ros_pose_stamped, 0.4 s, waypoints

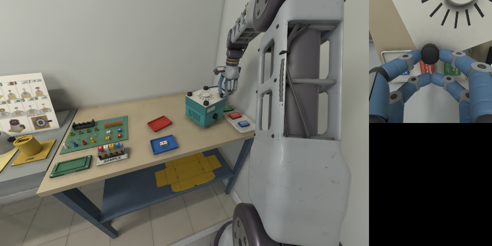R 880 -270 170, 0 0 -100, 100 -2 0, 21, tips 19 -19 147, 18 19 147, -18 6 142, -18 -5 142. Base. Head -19 39. Camera 321 162 503, 74 -26 -63, -33 -94 0
pose: {position: {x: 0.8802, y: -0.2697, z: 0.1698}, orientation: {x: -0.716, y: -0.698, z: -0.001, w: 0.001}}
gripper: {position: 0.0213}
thumb: {thumb_x: 0.0187, thumb_y: -0.0187, thumb_z: 0.1467}
index: {index_x: 0.0184, index_y: 0.0185, index_z: 0.1466}
middle: {middle_x: -0.0184, middle_y: 0.0062, middle_z: 0.1419}
ring: {ring_x: -0.0184, ring_y: -0.0049, ring_z: 0.1419}
base: {forward: 0.0000, left: 0.0000, turn_left: 0.000}
head: {pan: -0.334, tilt: 0.677}

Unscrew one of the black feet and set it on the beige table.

pose: {position: {x: 0.8952, y: -0.2631, z: 0.1699}, orientation: {x: -0.320, y: -0.948, z: 0.000, w: 0.002}}
gripper: {position: 0.0064}
thumb: {thumb_x: 0.0185, thumb_y: -0.0009, thumb_z: 0.1397}
index: {index_x: 0.0184, index_y: -0.0081, index_z: 0.1345}
middle: {middle_x: -0.0184, middle_y: -0.0053, middle_z: 0.1359}
ring: {ring_x: -0.0184, ring_y: 0.0066, ring_z: 0.1360}
base: {forward: 0.0000, left: -0.0004, turn_left: 0.000}
head: {pan: -0.341, tilt: 0.675}
